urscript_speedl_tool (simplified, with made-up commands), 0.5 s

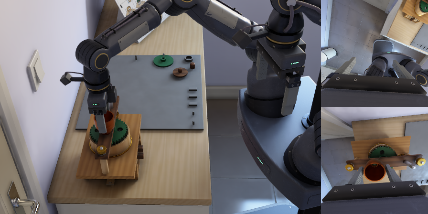R -194 854 953, 1 100 0, 4 0 100, 66. L 211 577 720, 0 100 0, -25 0 97, 110. Base. Camera 1070, -2 65 76, 100 4 0

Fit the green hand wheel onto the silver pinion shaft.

right: speedl(in_tool([-0.010, 0.037, -0.094, 0.00, 0.00, 0.05]), a=5)
right: rq_move(103)
left: speedl(in_tool([0.000, -0.001, 0.000, 0.00, 0.00, 0.00]), a=5)
left: rq_move(0)
set_base([0.000, 0.000, 0.000])
